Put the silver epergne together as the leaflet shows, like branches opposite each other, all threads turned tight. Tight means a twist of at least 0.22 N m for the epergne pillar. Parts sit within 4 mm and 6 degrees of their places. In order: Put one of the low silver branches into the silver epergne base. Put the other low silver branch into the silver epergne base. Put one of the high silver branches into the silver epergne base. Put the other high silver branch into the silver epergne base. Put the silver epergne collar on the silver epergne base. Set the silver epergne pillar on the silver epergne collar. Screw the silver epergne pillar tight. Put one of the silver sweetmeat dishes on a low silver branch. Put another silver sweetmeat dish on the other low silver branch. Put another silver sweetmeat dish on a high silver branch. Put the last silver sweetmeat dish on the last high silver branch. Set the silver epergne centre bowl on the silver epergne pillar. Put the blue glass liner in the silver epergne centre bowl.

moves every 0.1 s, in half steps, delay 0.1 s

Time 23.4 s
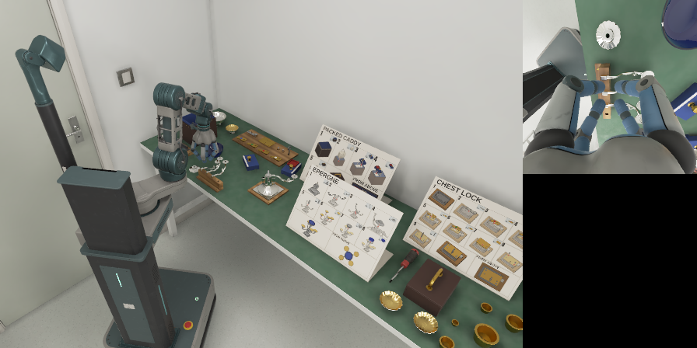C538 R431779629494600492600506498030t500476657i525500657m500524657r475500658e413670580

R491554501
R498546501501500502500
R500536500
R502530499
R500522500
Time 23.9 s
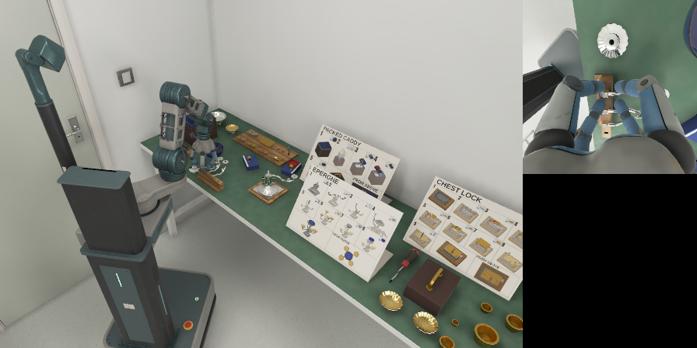C538 R429792629492599491600508500030t500476657i525500657m500524657r475500658e416673589

hold
R500506500
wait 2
Rt500504500i495500500m500495500r504500500
hold
Rt500504500
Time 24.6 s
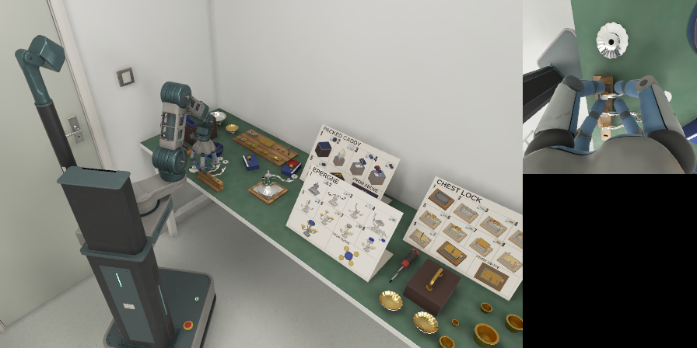C538 R429793629491599491600509500027t500476657i523500657m500522657r477500657e417674591

Rt500505500i495500500m500495500r505500500
Rt500505500i495500500m500495500r499500500
Rt500506500i495500500m500495500r499500500
Rt500507499i495500500m500501500
Rt500507499i495500500
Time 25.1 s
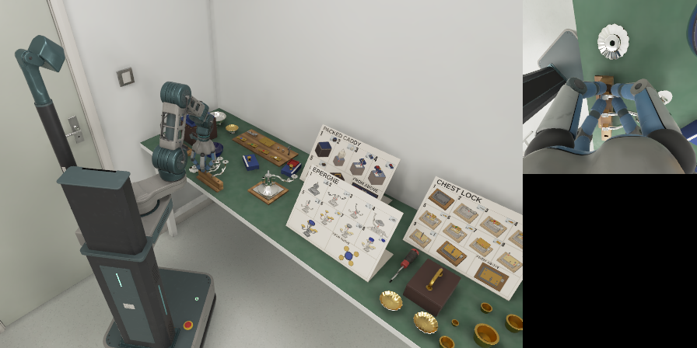C538 R428793629491599491600509500020t500479659i516500657m500518658r477500658e417674591

Rt500508499i495500500
Ri499500500
Rt500507500i501500500
Rt500508499
Rt500508496i491500496m500491496r509500497
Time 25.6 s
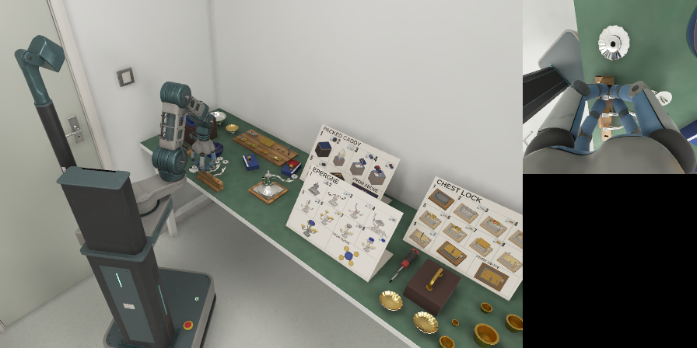C538 R428792629490599492600510500017t500484659i513500658m500520658r476500658e417674590

Rt500519488i473500484m500473485r527500486
Rt500528479i461500469m500460470r540500472
Rt500531477i461500466m500459468r543500467
Ri464500468m500465473
Rt500529479i465500469
